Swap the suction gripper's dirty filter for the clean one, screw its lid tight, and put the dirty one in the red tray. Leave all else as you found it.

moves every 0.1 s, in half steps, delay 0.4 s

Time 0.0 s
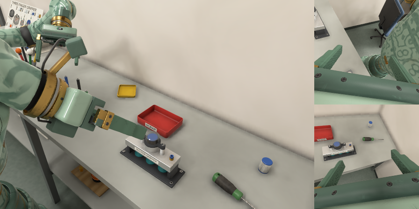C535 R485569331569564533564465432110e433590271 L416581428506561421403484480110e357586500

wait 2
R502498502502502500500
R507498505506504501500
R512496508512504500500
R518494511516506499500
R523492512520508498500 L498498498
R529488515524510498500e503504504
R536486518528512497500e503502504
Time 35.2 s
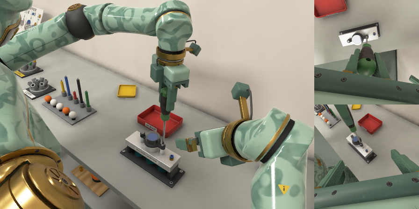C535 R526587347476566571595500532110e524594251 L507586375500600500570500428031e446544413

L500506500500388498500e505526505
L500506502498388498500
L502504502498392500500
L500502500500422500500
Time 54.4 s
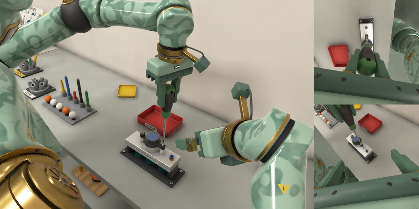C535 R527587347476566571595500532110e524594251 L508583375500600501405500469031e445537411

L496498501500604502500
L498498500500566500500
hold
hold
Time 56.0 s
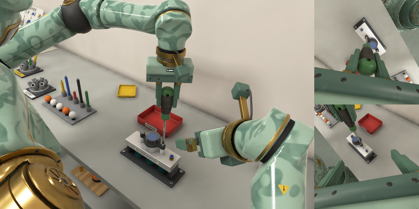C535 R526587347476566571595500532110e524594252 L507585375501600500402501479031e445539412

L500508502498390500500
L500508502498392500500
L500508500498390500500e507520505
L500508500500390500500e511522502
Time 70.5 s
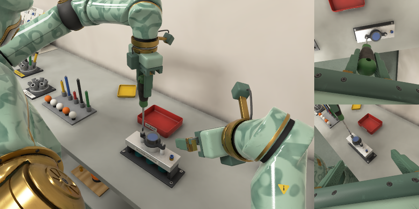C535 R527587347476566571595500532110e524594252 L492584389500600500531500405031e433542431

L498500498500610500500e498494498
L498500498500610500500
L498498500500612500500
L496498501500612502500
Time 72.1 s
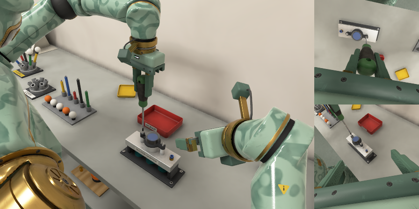C535 R527587347476566571595500532110e524594252 L491584389500600500424500565031e430534429

L502506500500392500500
L502506500498388500500
L502506500500388500500
L502506500500386500500
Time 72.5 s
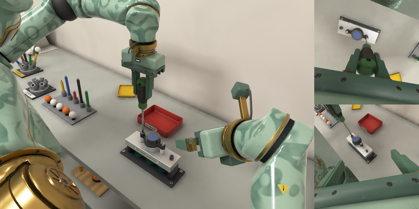C535 R526587347476566571595500532110e524594252 L491586388501600501407500537032e431536430

L502506500500386500500
L502506502500388500500
L500506502500388498500e505520507
L500506502500386498500
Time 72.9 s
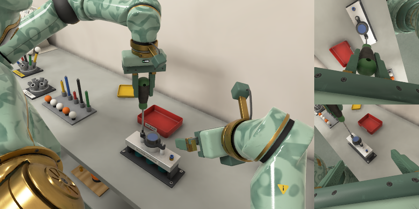C535 R526587347476566571595500532110e524594252 L491586388500600500410500456031e432538430

L500506502500386500500
L502506502500388500500
L500506502500388500500e509524504
L500506502500386498500
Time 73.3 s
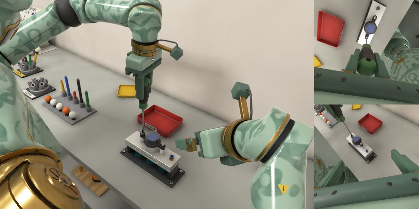C535 R526587347476566571595500532110e524594252 L492586389500600500483500401031e433541431

L500506502500386498500
L500506502500388498500
L500506502500388498500
L498506502500386498500
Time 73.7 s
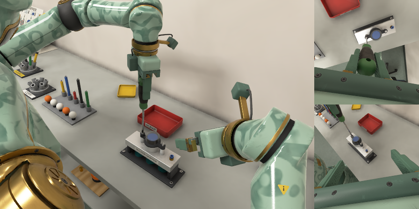C535 R527587347476566571595500532110e524594252 L492586389499600500553501415031e434544431

L498506502500388498500e509532504
L500506502500388498500
L500506500500386498500
L500506500500392498500
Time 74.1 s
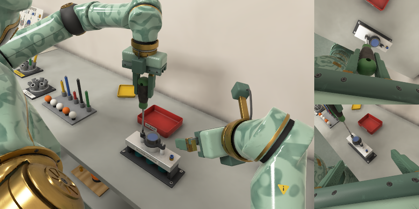C535 R526587347476566571595500532110e524594252 L491586389500600500599500483031e435548432

L500502500500422498500
L500498500500458498500
L500492500500492498500
L502486500500520498500
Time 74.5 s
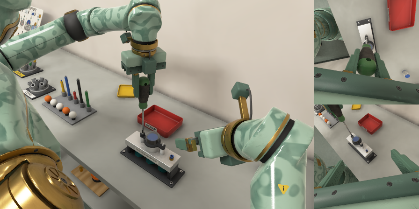C535 R526587347476566571595500532110e524594252 L491586389499600500575500566031e436552432

L502488500500560498500
L500494500500594500500
L500498502500608500500
L500498500500610500500
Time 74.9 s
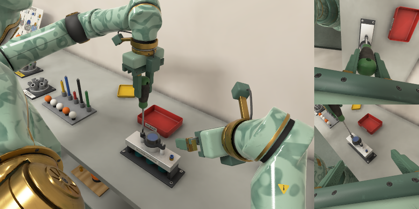C535 R527587347476566571595500532110e524594252 L491584389500600500576500565031e436552432

L500498500500610500500e496484499
L500498498500612500500
L502498498500610500500
L502498498500612500500
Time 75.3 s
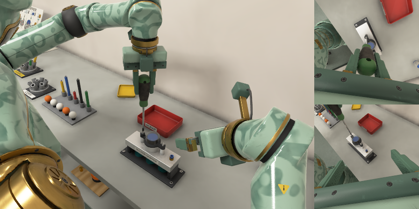C535 R527587347476566571595500532110e524594252 L491584389500600500600500500031e435547432

L500498498500612500500
L500498498500610500500
L498498498500610500500
L498498498500612500500e498492498
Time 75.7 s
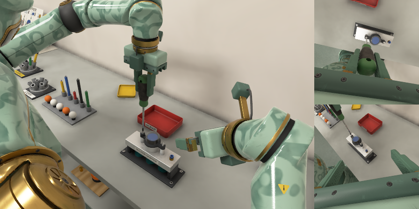C535 R527587347476566571595500532110e524594252 L492584389500600500558500419031e434543431

L498498498500612500500
L498500498498612500500
L498500498498610500500
L498498498500610500500
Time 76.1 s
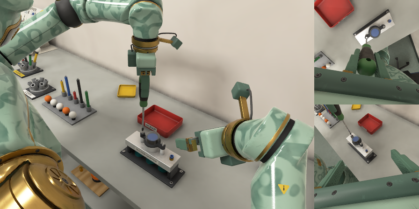C535 R527587347476566571595500532110e524594252 L492584389500600501490500401031e433540430

L496498499500612500500
L496498499500612500500
L498498500500610500500
L496498501500612500500
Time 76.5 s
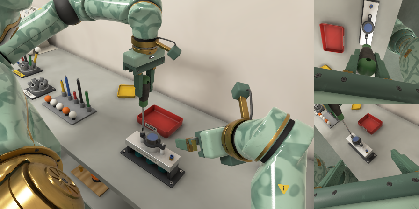C535 R527587347476566571595500532110e524594252 L492584388500600500413500450031e432537430

L496498501500612500500
L498498500500604500500e500500500
L498498500500566500500
hold
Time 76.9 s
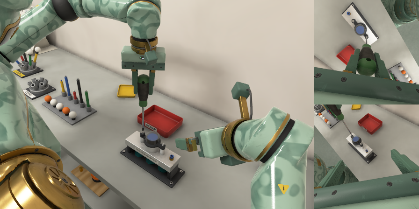C535 R527587347476566571595500532110e524594252 L491584388500600500402500521031e431535429

L498498498500504500500
hold
hold
L498502498
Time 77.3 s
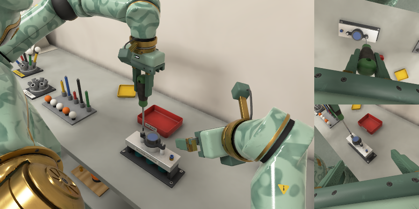C535 R527587347476566571595500532110e524594252 L491584389500600500424500565031e430535430

L498508498
L498512498
L498514498500492500500
L500510498500454500500
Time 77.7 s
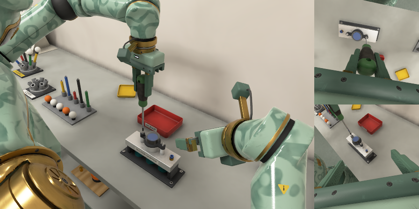C535 R527587347476566571595500532110e524594252 L491584388500600500424500565031e430535430

L502508498500412500500
L502508500500390502500
L502508500498388500500
L502508500500388500500
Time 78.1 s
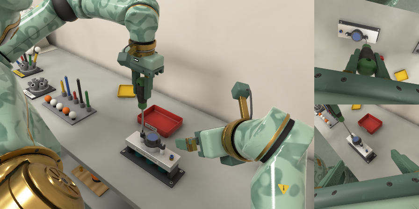C535 R526587347476566571595500532110e524594252 L490586388501600501411500546031e431536430

L502508500500388500500
L502508500500386500500
L502508502498386500500e505522507
L500508502498386500500e507524507
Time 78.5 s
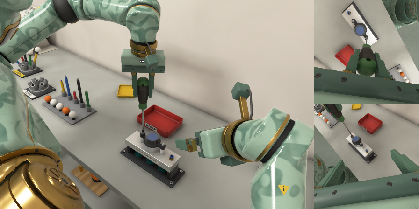C535 R526587347476566571595500532110e524594252 L491586388500600501406501466031e432537430

L500508502498388500500e507524507
L500508502500388500500
L500508502500388500500
L500508502498386500500
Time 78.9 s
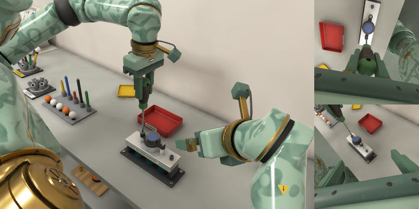C535 R527587347476566571595500532110e524594252 L492586388500600501463501407031e433540430

L498508502498386500500
L498508502498386500500
Re500500502 L498508500498388500500e505528507
L498508500500388500500e505530507
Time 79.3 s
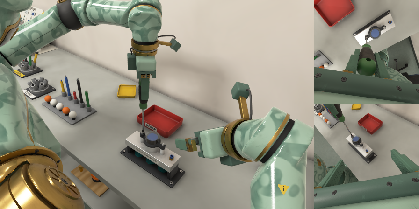C535 R526587347476566571595500532110e524594252 L492586389500600501544501410031e434543431

L498508500500388500500e505532507
L498508500498388498500
L498508500498386498500
L498508498498386498500
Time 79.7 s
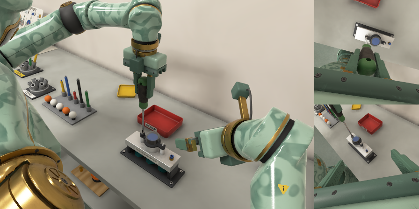C535 R527587347476566571595500532110e524594252 L491586389500600501596500472031e435547432

L498506498500392498500
L500504498500422498500
L500500500498456500500
L500492500498492500500
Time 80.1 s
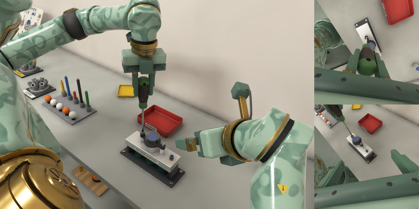C535 R526587347476566571595500532110e524594252 L491586389500600500590500544031e436551433

L500486500498522498500
L500488500500560498500
L500496500500594500500
L502498500500608502500
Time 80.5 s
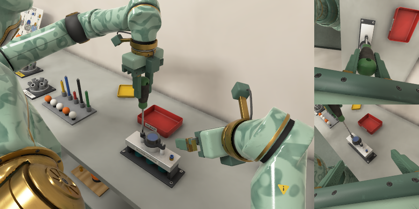C535 R527587347476566571595500532110e524594252 L491585389499600500568500573031e437553432

L502498500500610500500e497484496
L502498500500610500500
L500500500500612500500
L502498498500610500500
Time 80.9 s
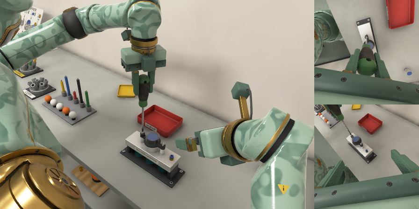C535 R527587347476566571595500532110e524594252 L491584389499600500599501511031e435548432

L502498498500612500500
L500498498500612500500
L500498498498610500500
L498498498498612500500
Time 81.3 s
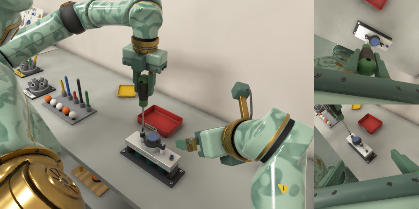C535 R527587347476566571595500532110e524594252 L492584389499600500581501442031e434544431

L497498496500612500500
L497500496500610500500e498494498
L497498496500612500500
L498498498498612500500
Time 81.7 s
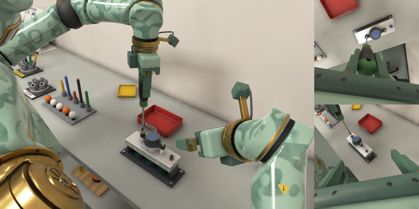C535 R527587347476566571595500532110e524594252 L492584389499600500510500401031e433540430

L496498499498612500500
L496498499500610500500
L496498501500610500500
L496498501500612500500
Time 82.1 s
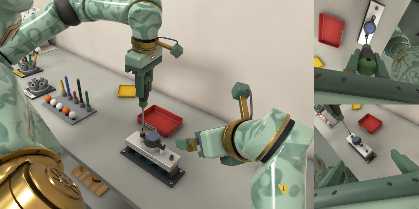C535 R527587347476566571595500532110e524594252 L492584388500600500433500426031e432538430

L496500501500612500500
L496500501500612500500
L496498501500602500500
L498498500500564500500
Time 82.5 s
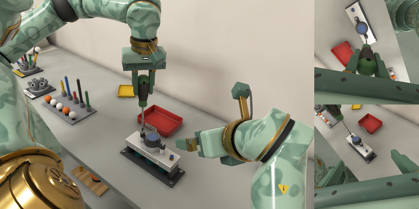C535 R527587347476566571595500532110e524594252 L491584388500600500401500511031e431536429

L500498500500524500500
hold
hold
L498510498
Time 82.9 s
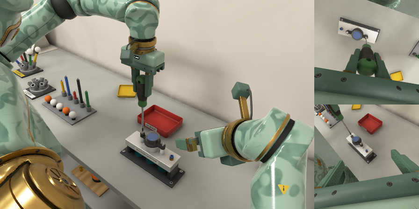C535 R527587347476566571595500532110e524594252 L490584388501600500423500564031e430534429

L498520498500492500500
L500516500500454500500e505518507
L502508500500412500500e507518505
L504508499498390502500
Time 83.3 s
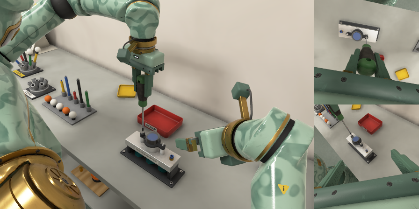C535 R527587347476566571595500532110e524594252 L490585388501600500424500565032e430534429

L504508499498386500500
L502508500500388500500
L502508500500388500500
L502508500500388500500
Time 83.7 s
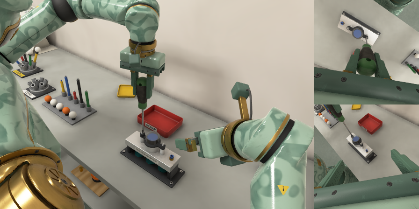C535 R526587347476566571595500532110e524595252 L491586388500600500401500517031e431537430

L502508502500388500500
L502508502500386500500e507524507
L502508502500386500500
L500508502500386498500
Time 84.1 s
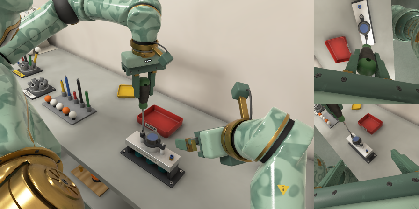C535 R526587347476566571595500532110e524595252 L492586388500600501421500438031e432538430

L500508502500386498500
L501508504498386498500
L501508504498388498500
L500508502500388498500
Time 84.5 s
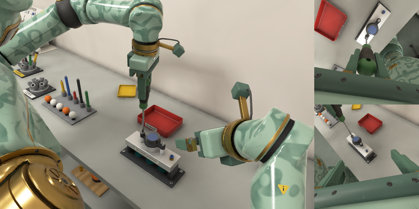C535 R526587347476566571595500532110e524594252 L492586388500600501493501400031e434541430

Re500500502 L500508502500386500500e507530507
L500508502500386498500
L498508502500386498500
L498508500500388498500
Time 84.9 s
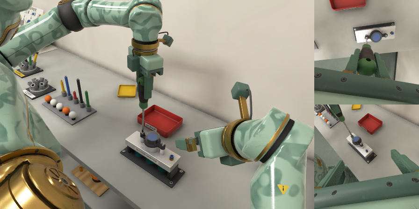C535 R526587347476566571595500532110e524594252 L492586389500600500570501428031e434544431

L498508500500386498500
L500508500500388498500
L500506500498392498500
L500504500498422498500e507528503
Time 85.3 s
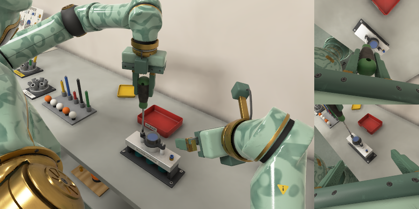C535 R526587347476566571595500532110e524595252 L491586389500600501600500504031e435549432

L500500500500458498500
L500492500500490498500
L500486500500520498500
L502488500500560498500
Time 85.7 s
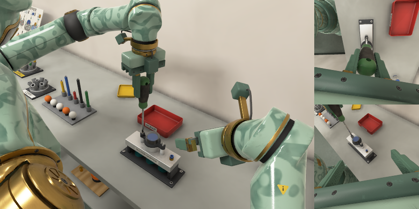C535 R526587347476566571595500532110e524595252 L491585389499600500572501570031e437553432

L502496500500594500500
L502498500500608500500
L500498500500610500500
L500498500500612500500
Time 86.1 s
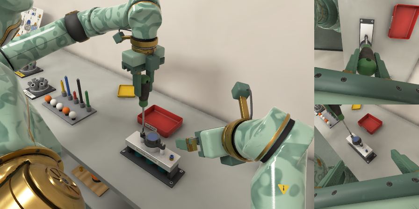C535 R527587347476566571595500532110e524595252 L491584389500600500587500549031e436551432

L502498500500612500500
L502498498500612500500e499490496
L500498498500612500500
L500500498500612500500
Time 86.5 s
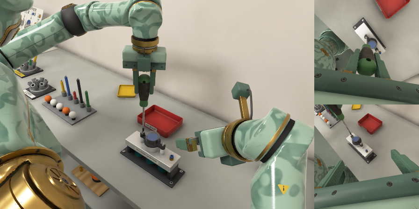C535 R527587347476566571595500532110e524595252 L492584389500600500598500479031e435546432

L499498496500612500500
L499498496500610500500
L497498496500612500500
L498498498498612502500
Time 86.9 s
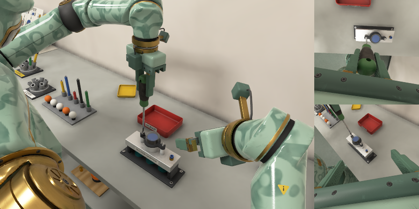C535 R527587347476566571595500532110e524595252 L492584389500600500550500413031e434543431

L498498498498612502500
L498498498500610500500
L496500499500610498500
L496498499500610500500
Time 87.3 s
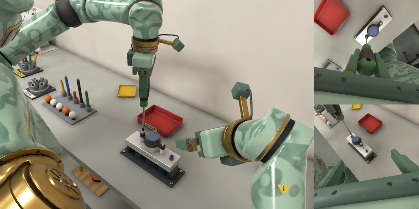C535 R527587347476566571595500532110e524595252 L492584388499600500469500405031e433539430

L496498499500612500500
L496498499500612500500e496498503
L494498501500612500500
L496500503500610502500
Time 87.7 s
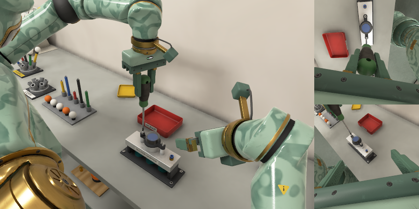C535 R527587347476566571595500532110e524595252 L491584388500600501409500459031e432536429

L496500503500604502500
L498498500500566500500
L498498498500524500500
hold
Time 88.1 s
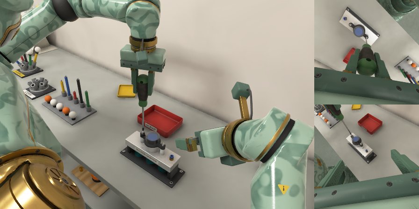C535 R527587347476566571595500532110e524595252 L491584388500600500408500540031e431535429

hold
L498502498
L498504498
L498510498
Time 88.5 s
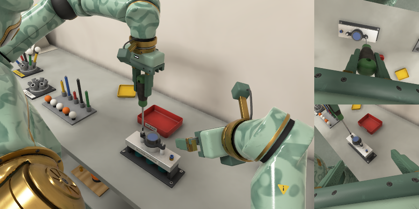C535 R527587347476566571595500532110e524595252 L491584388500600500424500565031e430534429

L498514498500492500500
L500510498500454500500
L500508498498412500500
L502508500498392500500
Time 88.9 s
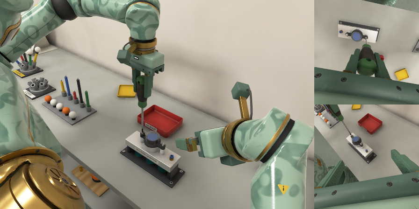C535 R527587347476566571595500532110e524595252 L490585388500600500424500565032e430535430

L502508500498388500500
L502508500500386500500e509520504
L502508500500386500500
L502508500498388500500
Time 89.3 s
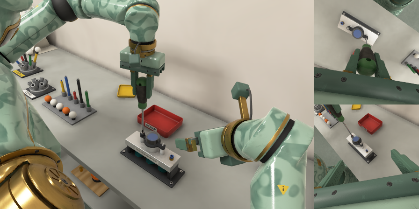C535 R526587347476566571595500532110e524595252 L491586388501600500401501517031e431536430

L502508502498388500500
L502508502498388500500
L500508502498388500500
L500508502500386500500
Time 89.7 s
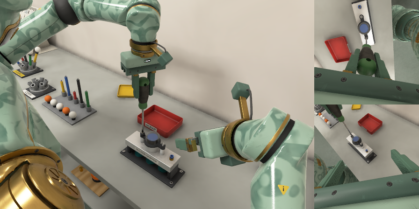C535 R526587347476566571595500532110e524595252 L491585388501600501422501438031e432539430

L500508502498386500500
L500508502498386500500e507526507
L498508500498388500500e507526507
L498508500498388500500e507526507
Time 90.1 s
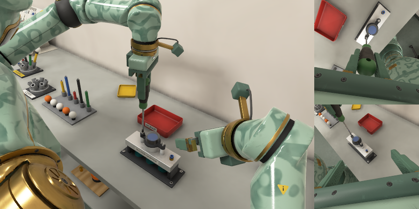C535 R526587347476566571595500532110e524595252 L492585388501600501493501400031e433541431

L498508500498388500500e507528505
L498508500498388500500
L498508500498388500500
L496508501498388498500
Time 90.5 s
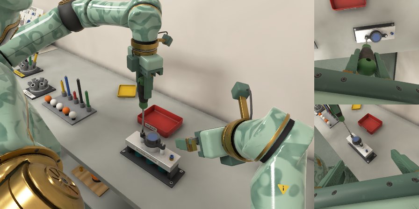C535 R526587347476566571595500532110e524595252 L492585389500600501570500429031e434545432

L496508499498388498500
L498506498498388500500
L500506498498392500500
L498502498498422500500e508526501
